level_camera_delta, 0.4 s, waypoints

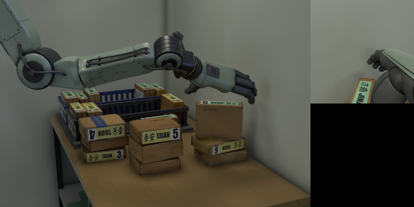R 188 311 1204, 15 70 70, 98 -3 -18, 115, tips 19 -36 135, 27 147 134, 5 147 135, -16 148 130. Base. Camera 521, 0 27 96, 100 1 0

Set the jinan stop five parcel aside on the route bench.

R500500505448500512500t501500500i500500500m500500499r500500500 B500500500
